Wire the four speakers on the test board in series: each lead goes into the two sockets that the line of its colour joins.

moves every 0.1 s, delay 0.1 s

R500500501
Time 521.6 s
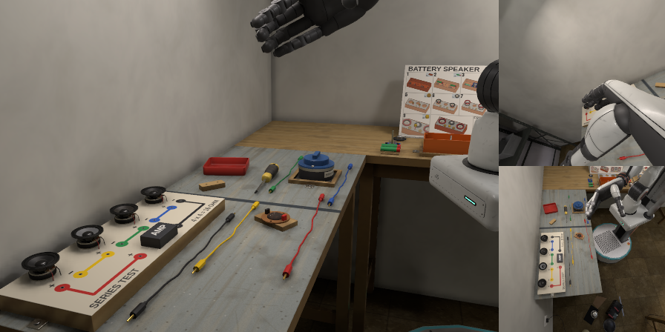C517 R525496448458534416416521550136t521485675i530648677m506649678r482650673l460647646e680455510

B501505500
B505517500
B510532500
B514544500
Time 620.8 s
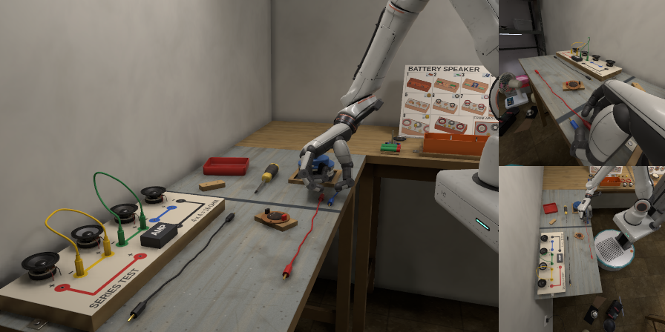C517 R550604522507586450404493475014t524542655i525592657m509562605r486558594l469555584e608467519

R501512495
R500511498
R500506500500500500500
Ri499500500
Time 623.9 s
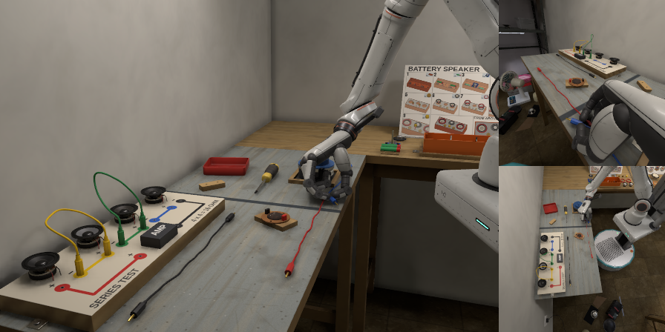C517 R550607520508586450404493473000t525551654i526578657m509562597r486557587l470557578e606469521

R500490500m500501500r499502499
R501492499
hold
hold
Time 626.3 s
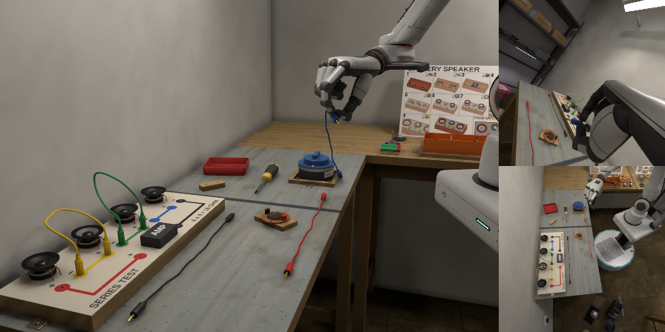C517 R548552517454583469433445451000t524551655i526578657m509564589r485561579l468559572e631450488

R500481498505497507500t501508496i501493496
R500481498506496507500t501507497
R501481498506496506500t501508496
R500481498506497506500t501507497
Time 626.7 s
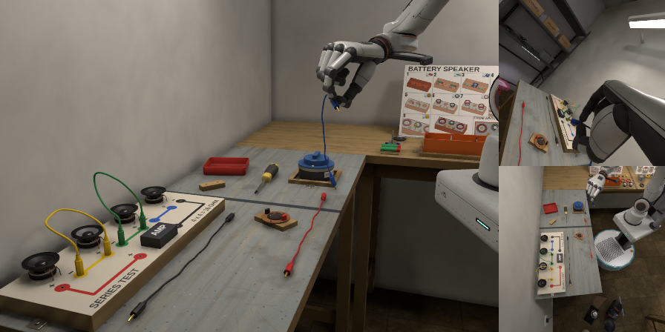C517 R548543516447581474441443442000t524551655i526578657m509564589r485561579l468559572e634449482

R500481498505497506500t501508496
R500481498505497506500t502509496i502492496
R500481498506496506500t501508496
R499481496507495507500
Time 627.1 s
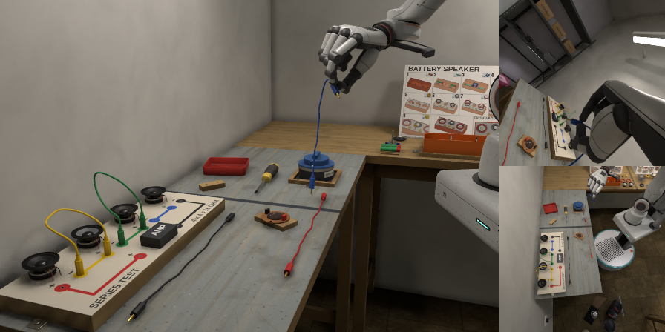C517 R548535516441578479449444435000t524551655i526578657m509564589r485561579l468559572e637448476

R497481492507493507500i501493496
R494483484507490506500t501509496i501492496
R490487477506488506500i501491495
R487492472505486505500
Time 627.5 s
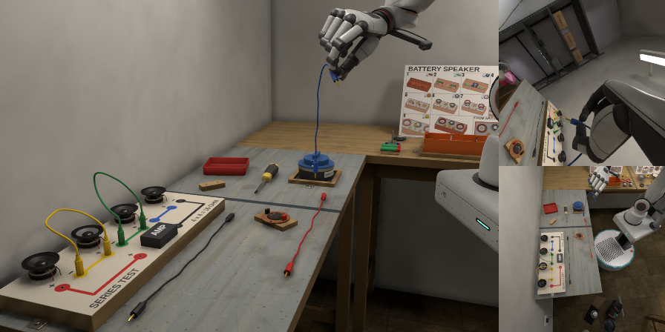C517 R546527510436574480463448423000t524551655i526578657m509564589r485561579l468559572e639448471

R486497470503485503500
R485499468502484503500
R484499467502484503500
R484499467502484503500
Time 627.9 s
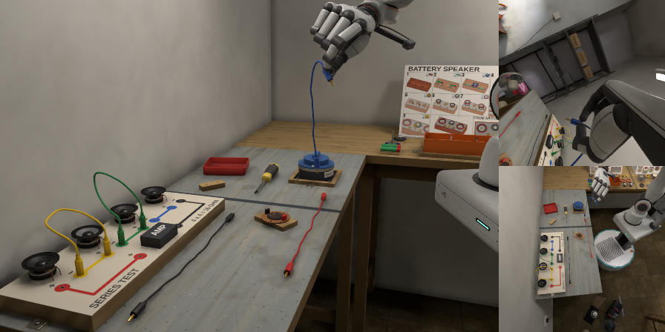C517 R540525496438573470484451414000t524551655i526578657m509564589r485561579l468559572e638448472

R484499467502484503500
R485500468501484504500
R485500468501484504500
R484499468501484504500
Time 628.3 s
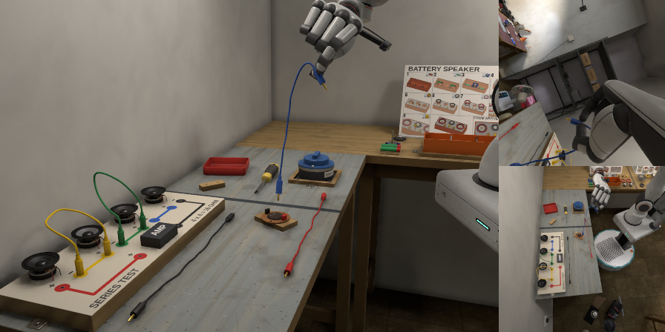C517 R534525481443571459508455411000t524551655i526578657m509564589r485561579l468559572e634448476

R484500467502484504500
R484501468501484504500
R484503468501485504500
R482509471500486503500
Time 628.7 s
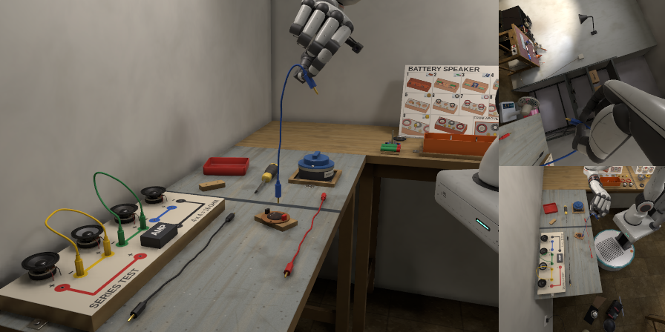C517 R527525466451570448532459415000t524551655i526578657m509564589r485561579l468559572e626449480

R482516474499487501500
R484525483499491498500
R486532490498495496500
R489535498498499495500
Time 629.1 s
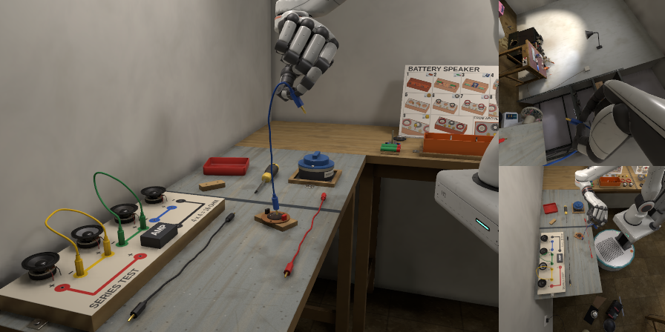C517 R520533456461570441545458421000t524551655i526578657m509564589r485561579l468559572e613452483

R490536502498501495500
R491536504499501495500
R490537504500501495500
R488535504500501496500
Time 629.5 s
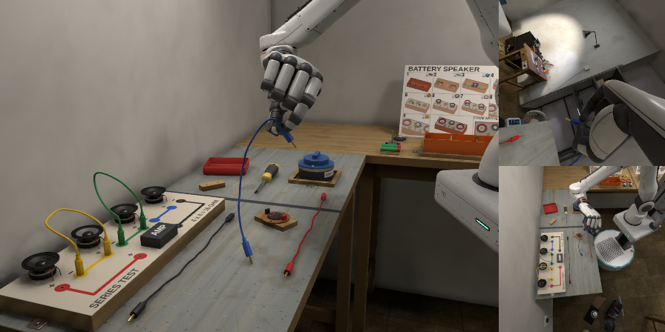C517 R515550456467572438542453423000t524551655i526578657m509564589r485561579l468559572e599459488

R486535505501501497500
R481534507502502498500
R477532509503503500500
R471529511505503503500
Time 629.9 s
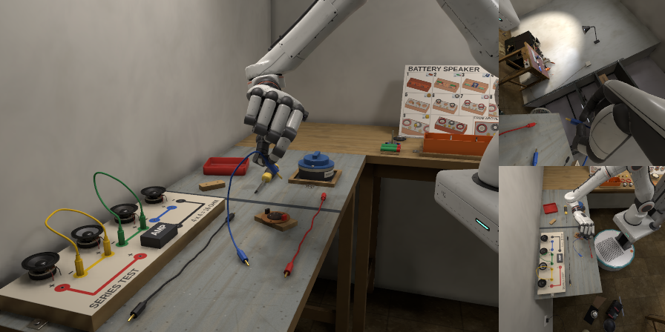C517 R508566458470574440538451422000t524551655i526578657m509564589r485561579l468559572e587467493

R467524512506504505500
R462518513507505507500
R459514515508505508500
R456510516509505509500
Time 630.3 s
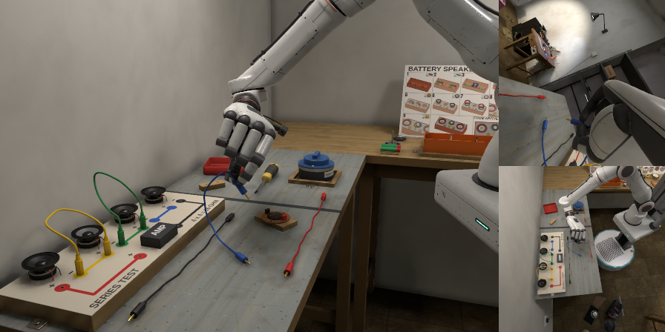C517 R491576464461576447537461416000t524551655i526578657m509564589r485561579l468559572e578476496

R456508516509504510500
R455506516508504512500
R455506516507503512500
R454506517507502513500
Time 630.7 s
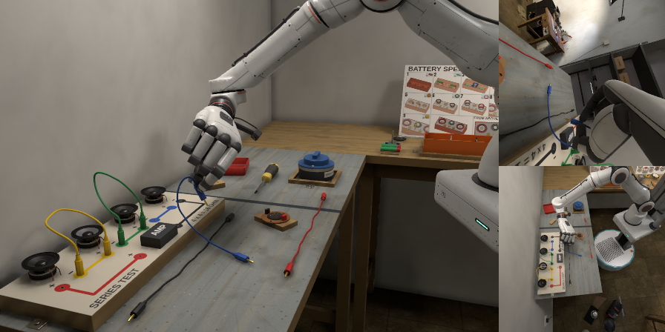C517 R471581471448574457538475411000t524551655i526578657m509564589r485561579l468559572e571484497

R456506517506501513500
R459507515505500512500
R465508513504499511500
R474509509502499508500
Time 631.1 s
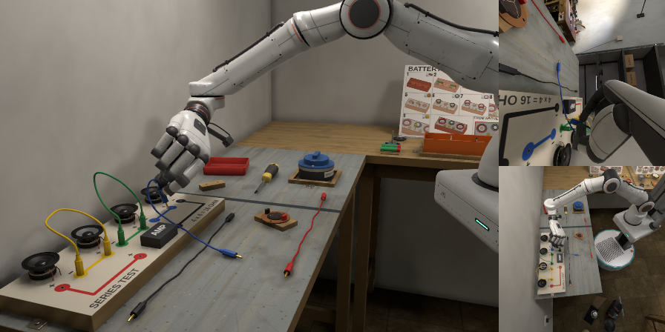C517 R451585478437567462542488410000t524551655i526578657m509564589r485561579l468559572e564497499

R484509506501500504500
R492506503
Ri502492496
Rt501508496i501493496
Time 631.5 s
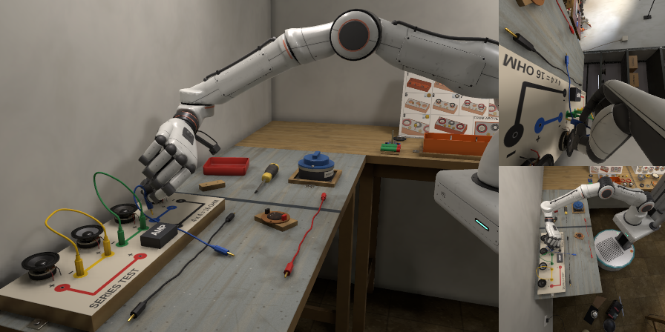C517 R444588480434565462543491410000t524551655i526578657m509564589r485561579l468559572e559507501

R501498500500501501500t501505498i500496498
Rt501504498i500496498
Rm500500501r500500501
hold
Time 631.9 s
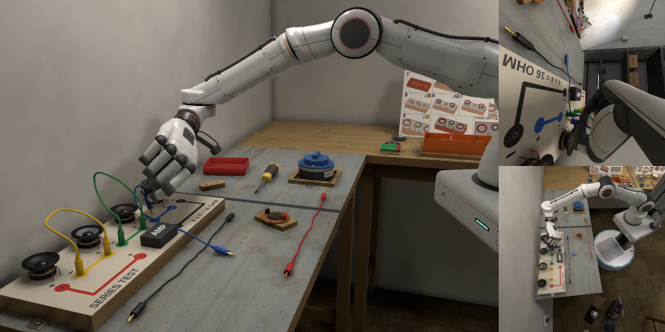C517 R444588480433564462543492410000t524551655i526578657m509564589r485561579l468559572e560506501

hold
R501498500
hold
R501498500
hold
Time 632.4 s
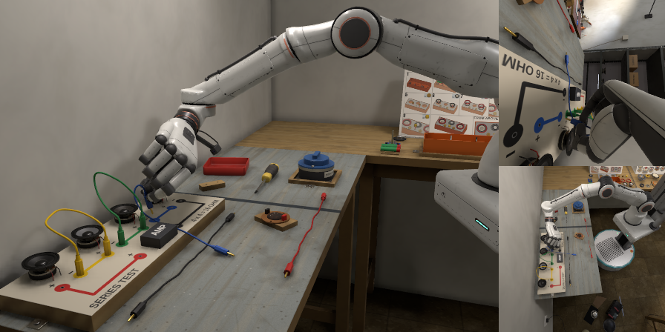C517 R444588480433564462543492410000t524551655i526578657m509564590r486561580l468559572e560506501

hold
R501504499
R502509499
R502509499
R501504499
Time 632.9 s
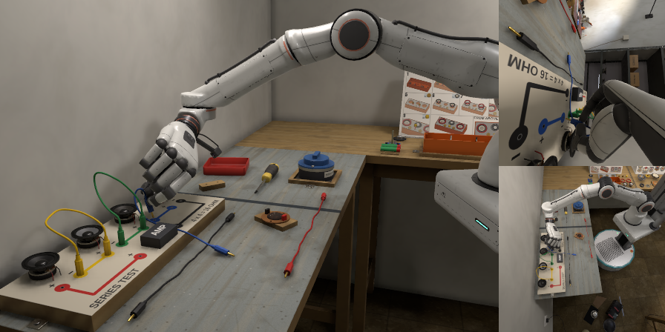C517 R444591480433564462543492410000t525551655i526578657m509564590r486561580l468559572e559507501

R501501500
R502500500
R502499501
R501499502
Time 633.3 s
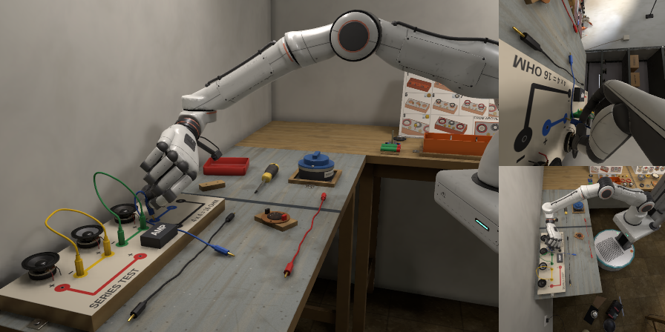C517 R445592480433564462543492410000t525551655i526578657m509564590r486561580l468559572e559508501

hold
R502500500
R504500499
R506501499
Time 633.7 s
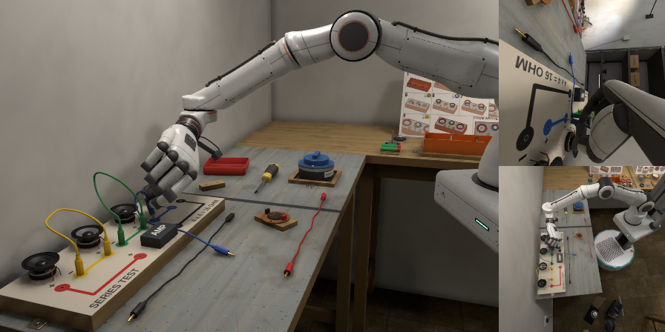C517 R445592480433564462543492410000t525551655i526578657m509564590r486561580l468559572e559508501

R506501499
R506501498
hold
hold
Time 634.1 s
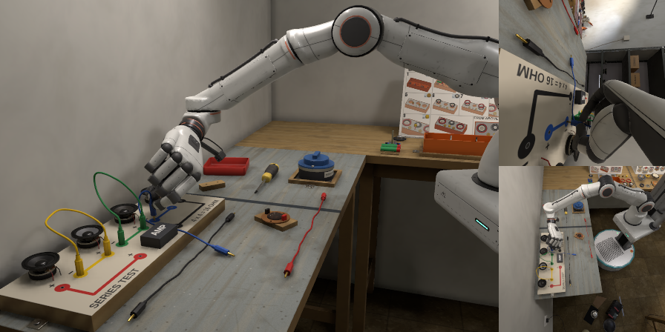C517 R447592480433564463542492410000t524551655i526578657m509564590r486561580l468559572e560505501

hold
hold
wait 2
Rt501506498i501495497m500500501l501499501
Rt502510496i502491495m500500502r500499501l501499502
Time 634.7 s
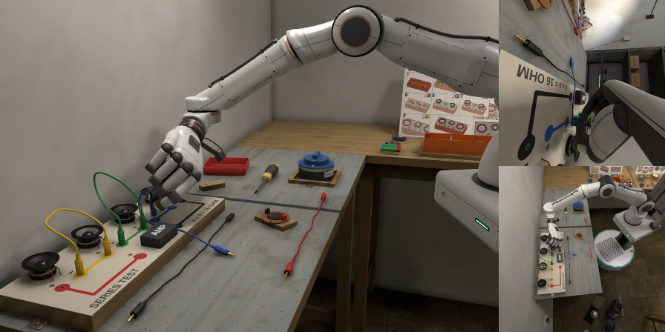C517 R447592480433564462543492410000t524551655i526578657m509564590r486561580l468559572e560505501

Rt502515493i503486492
R501500500m500500499r500500499l501500500
R501502500t502517492i503484491
R501505500t502520490i503481488l500501499
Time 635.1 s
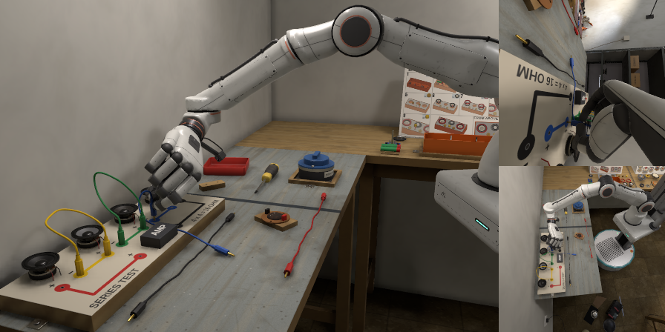C517 R447592480433564462543492410000t525551655i527578657m509564591r486560581l469558574e560505501

R502507499t503522488i503478486r500501499l500501499
R502508499t505524486i502475482
R501508499t507527484i504472480
R502508498t508529483i506470477
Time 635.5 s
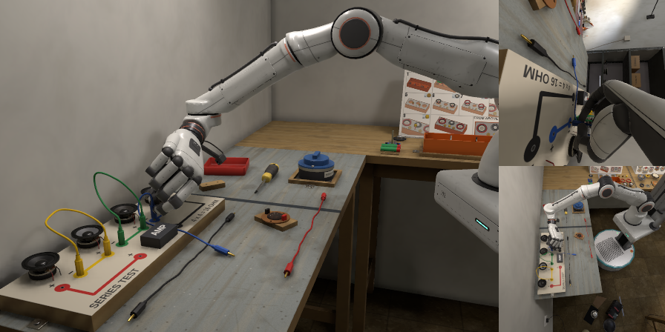C517 R447595480433564462543492410000t522553654i527579658m509563590r486561580l469559573e560506501

R502508498
hold
hold
hold
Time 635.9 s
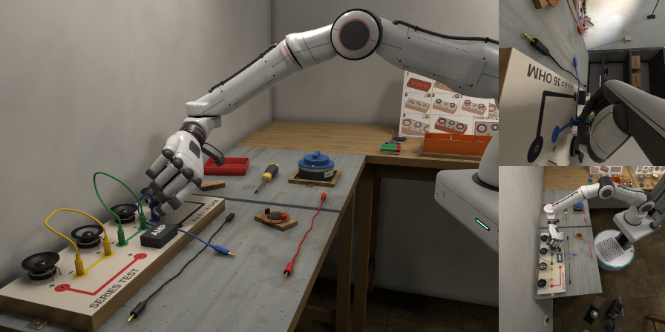C517 R447595480433564463543492410000t522553654i526579658m509563590r486561580l469559572e559507501

R502507499
R502509499
hold
R502509498t507530482i507471478m500501499
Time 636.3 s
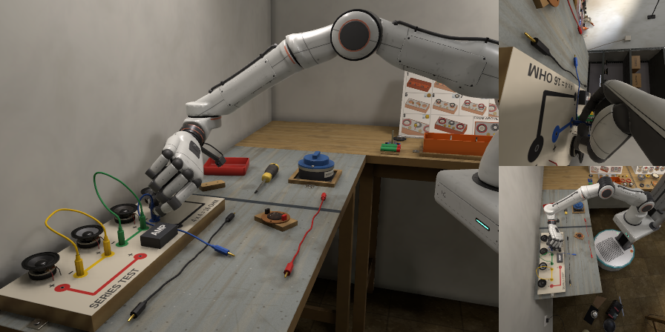C517 R447596480432564462543492410000t522553654i526579658m509563590r486561580l469559572e559507501

hold
hold
hold
R501501499t505523488i505477485
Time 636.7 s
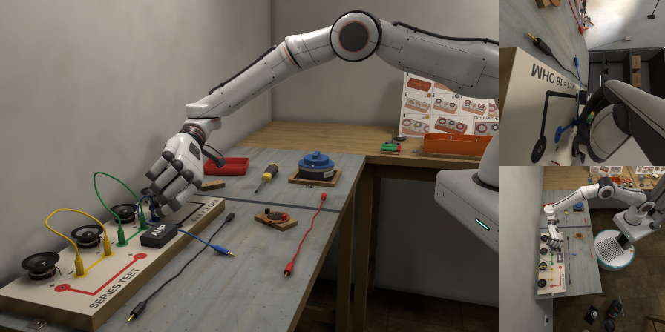C517 R447597480433564462543492410000t522553654i526579658m509564589r486561580l469559572e559508501

R501498500t502508497i502491496
R500497500t500499500i500501500
R499498499t500498500
R498498499i499503500
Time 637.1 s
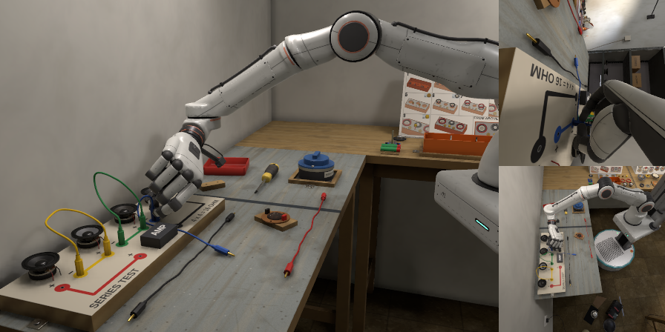C517 R447596480433564462543492410000t522552655i526579658m509564589r486561580l469559572e559508501

Rt499497500i499503500
R498498499t499496500i499504500
hold
Rt500499500
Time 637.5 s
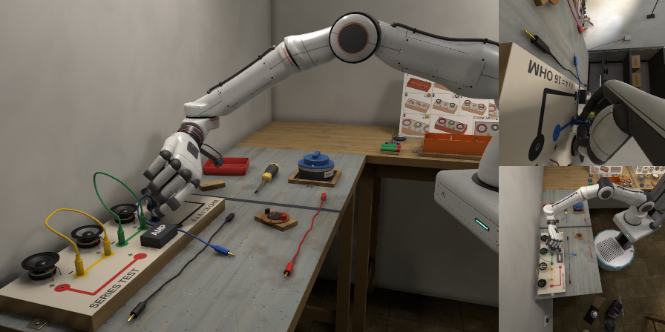C517 R446596479433564462543492410005t521548654i525583658m509564589r486561580l469559572e559508501

Rt502502500i500501499m500498507r500497504l501497504
Rt503505500i501496499m500497517r500496514l501496512
Rt503506500i501494499
hold
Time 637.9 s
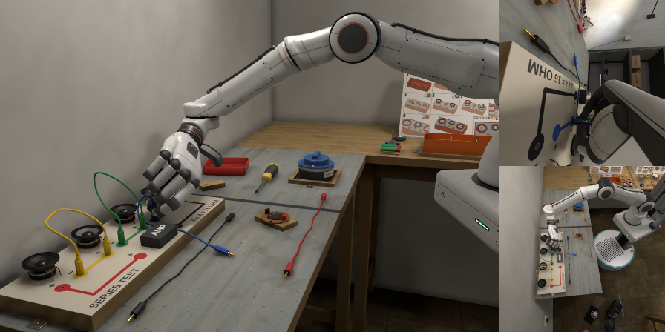C517 R446596479433564462543492410000t523550655i526583657m509561600r486557589l469556580e559509501

Rt501504498i500495497m500501502r500500502
R501500500t502515492i503485491m500501497r500500497l501501498
Rt504525485i505476484m500499495r500500496l501501496
Rt505528483i506473482m500500495r500500496
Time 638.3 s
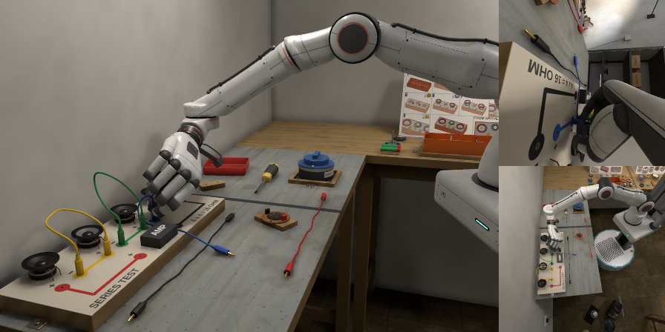C517 R446596480433564462543492410000t524553654i526580656m509562603r486557592l470556583e559509501

Rt505529483i506473482m500500495r500500496l501501496
Rm500500495r500500496l501501497
Rm500500496r500501496l501501497
R502500499m500500496r500501496l500501497
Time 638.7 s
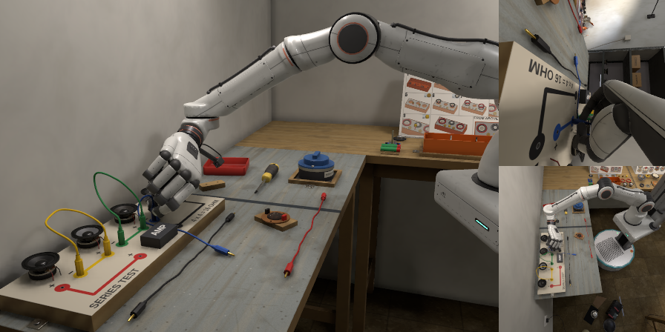C517 R446596480433564462543492410000t524553654i526579656m509561597r486557587l470557578e559509501

R502501499m500500496r500501496l500501497
R501503499m500500496r500501496l500501497
R501505499m500501496r499501496l500501497
R502506498
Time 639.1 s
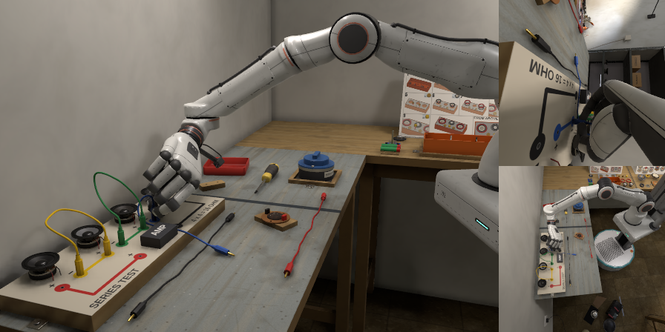C517 R446596480433564463543492410000t523553654i526579656m509562592r486558582l470559574e559509501

R502508498m500502498r499502498l500501498
R502510498
R502511498
R502512498
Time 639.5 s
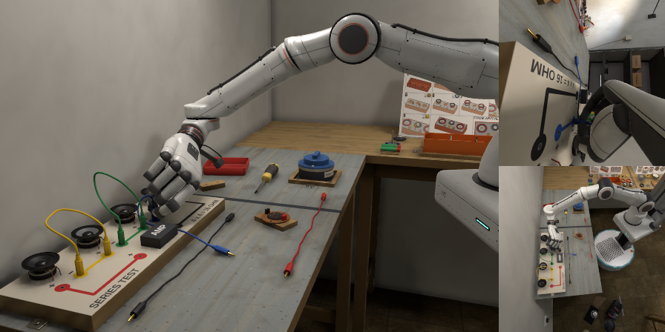C517 R446597480433564463543492410000t522553653i526579655m509564589r486560580l469560572e559509501

R502512498
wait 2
R502507498
R502503499
R501501500
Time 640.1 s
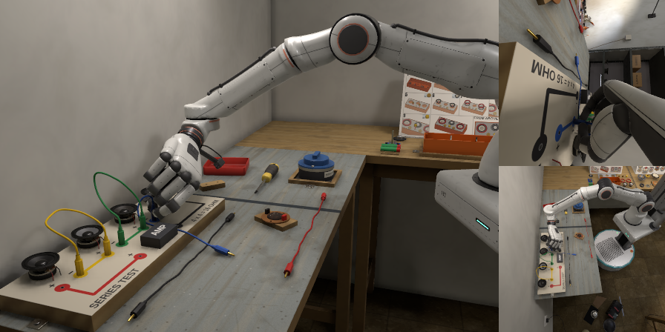C517 R446597480433564463542492410000t521553653i526579655m509564589r485560580l469560572e559509501

R501499500
R501498500
R501498500
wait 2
Rt503515492i503485492
R501499500t499500500i500499500
R501500500t500499500i500501500
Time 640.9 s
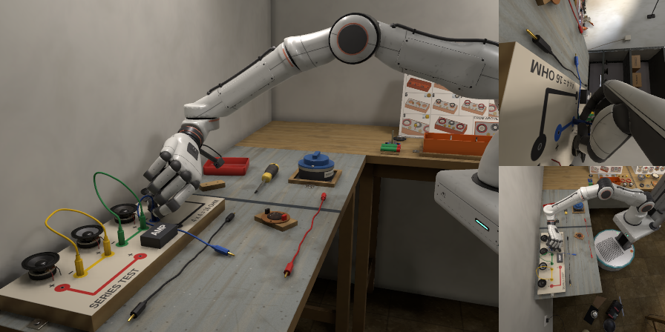C517 R446597480433564462543492410000t522553654i526579656m509564589r485560580l469560572e559509501

R501499500t500499500i500501500
R504494502t501498499i500501499
R508488504i500502499
R511480505500500497500t501492500i499508500m500499506r500500504l501497503
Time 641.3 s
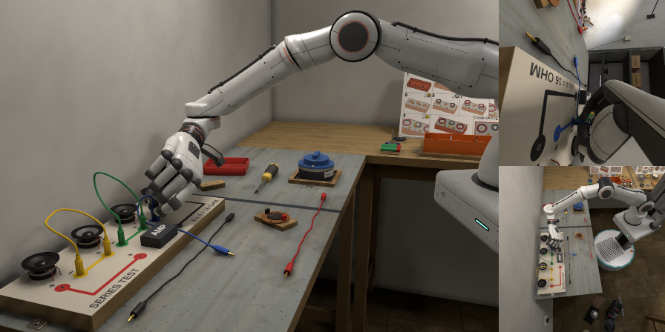C517 R447595480433564463543492410001t522550653i526582656m509564589r485560580l469560572e559508501

R512474505500501493500t502494501m500499508r500498505l500498504
R511468505501502489500m499499508r501496506l501497508
R511464503501502487500m499500509r500498508l500499505
R512468498502502485500m500499508
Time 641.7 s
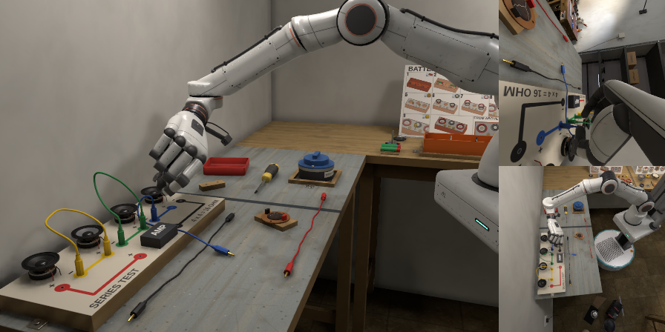C517 R452584483440572465539488409011t524544654i525589656m509562597r486557586l469557578e563500501

R513478491502501483500m500499505r500501505l501500502
R513490482502500483500m500500503r500500503l501500502
R513500477502500483500r500500503l501500502
R514504473502500483500l500500502
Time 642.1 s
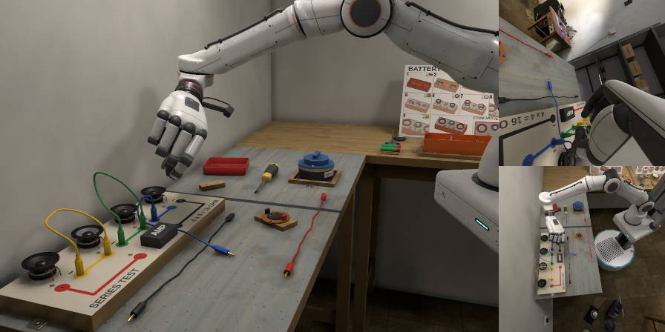C517 R458577478459586469534482408010t524544654i525590656m509561604r486557592l469556581e564496498

R514506473503499483500l500500502
R514506473504499483500m500500501
R514507473505500483500l501499502
R513508474506500484500
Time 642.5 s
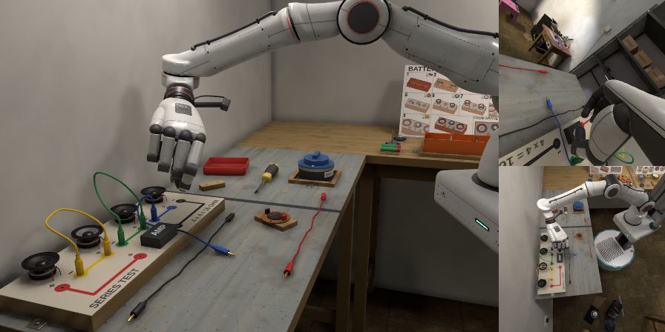C517 R466580467483595474529480406011t524544654i525590656m509562605r486557594l469556584e560499492

R512511476507500485500
R511516478508501485500
R509519481508502485500
R507521483508503487500
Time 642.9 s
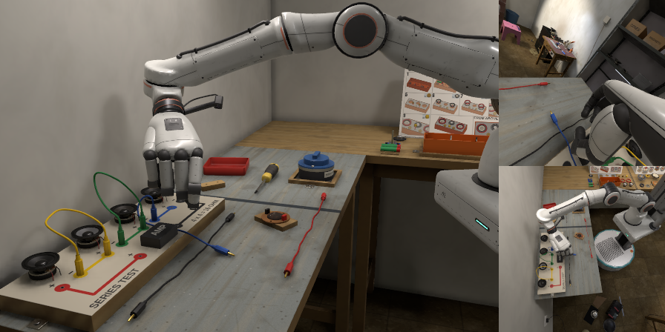C517 R472587457506599486523485404010t524544654i525590656m509561605r486557594l470555585e556505484

R506521487508503489500
R505517490506502492500
R504512494504501495500
R502505497502501498500
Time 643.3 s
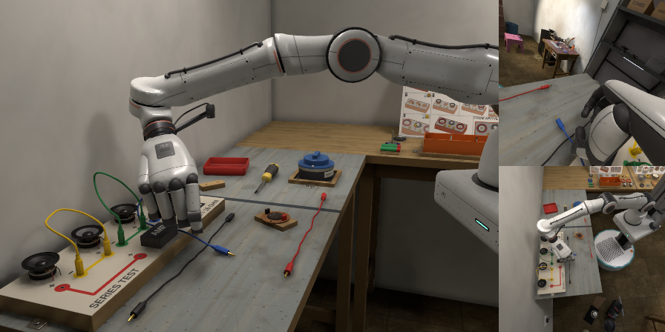C517 R475595452521598496518492402010t524544654i525590656m509561605r486557594l470555585e552516479

hold
hold
hold
hold
R504501501500502499500
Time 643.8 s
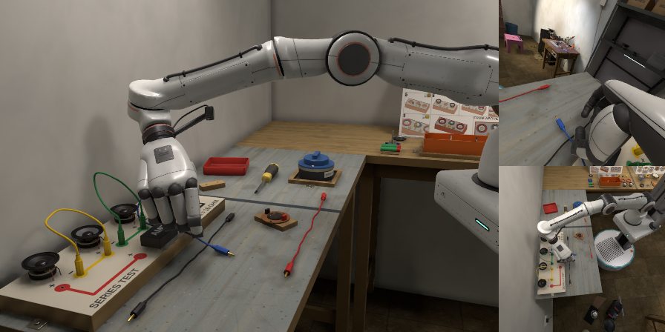C517 R475596452522598497517493402010t524544654i525590656m509561605r486557594l470555585e552517479

R507504501499505499500
R510507502498509499500
R513508503499512499500
R515510503500513500500
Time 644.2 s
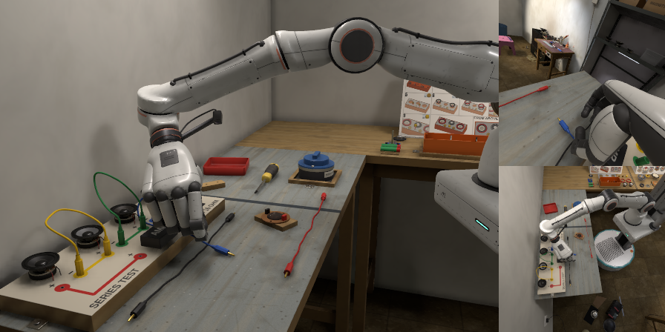C517 R478599452523597493507491401010t524544654i525590656m509561605r486557594l470555585e553511480

R515510503501512502500
R513511503501509502500
R510512502501506502500
R505512501
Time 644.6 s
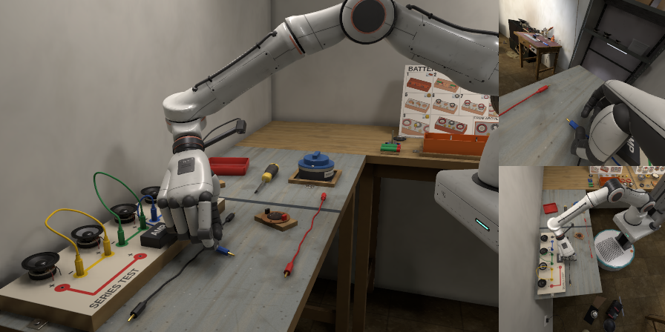C517 R484604454521597491491492401010t524544654i525590656m509561605r486557594l470555585e559498482

R501510500
R500506500
hold
hold
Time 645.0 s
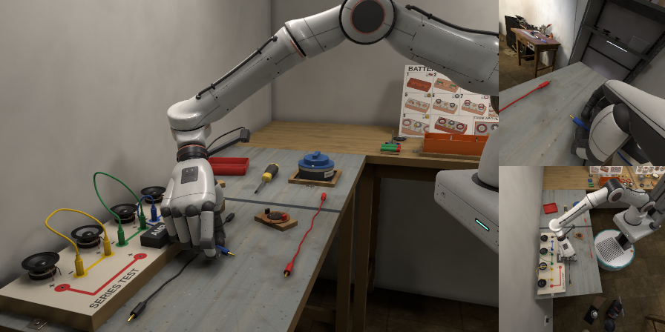C517 R484608454520598491490493401010t524544654i525590656m509561605r486557594l470555585e559498482

hold
Rt500502500i500498500
R501499500t500505500i500495500
hold
Ri500495500
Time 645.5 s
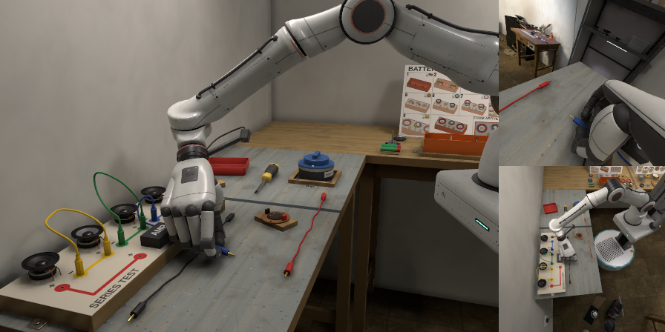C517 R484608454520598491490493401006t524547654i525587657m509561605r486557594l470555585e559498482

Rt500502500i500495500
Ri500495500
Rt500502500i500495500
Rt500503500i500495500
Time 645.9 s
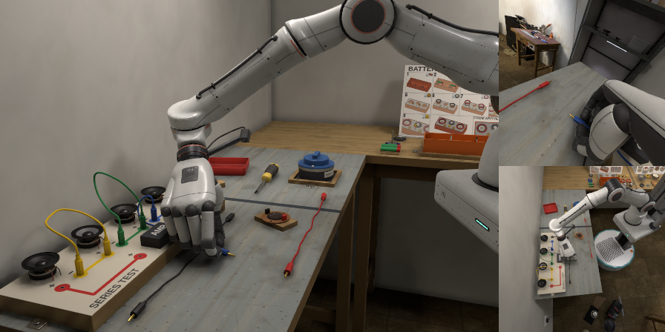C517 R484608454520598491490493401001t524550654i525582657m509561605r486557594l470555585e559498482

Rt501500500i500499499
Rt501502499i501498498m500500497r500500497l500501498
R501499500t501502498i501497497m500499495r500500496l501500496
R501495500t500504498i501496498r500500496l501501496
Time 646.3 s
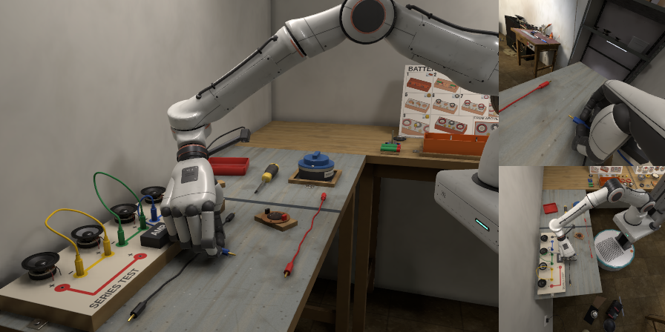C517 R484608454520598491490493401000t525550654i526581656m509562604r486557592l470556584e559498482

R501492500t500503499i500497499m500500495r500500496l501501496
R501490500i500498500m500500495r500500496l501501496
R501490500r500501496
R501489500t500503499i500497499m500500496r500501496l500501497
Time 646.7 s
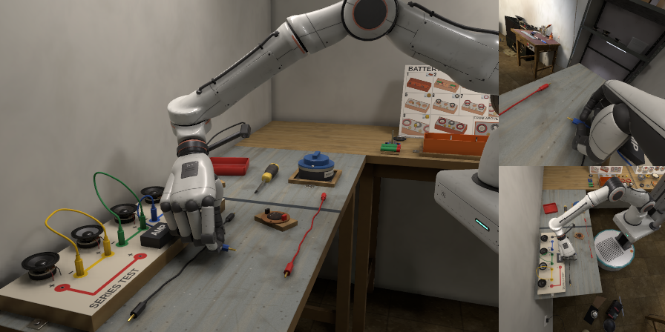C517 R484605454520598491490493401000t525551654i526579656m509561597r486557587l470557578e559497482

R501491500m500501496r500501496l500501497
R501494500t500504499
Rt500503499i500498500m500502498r499502498
Rt500502499m500501501r499502500l500500501
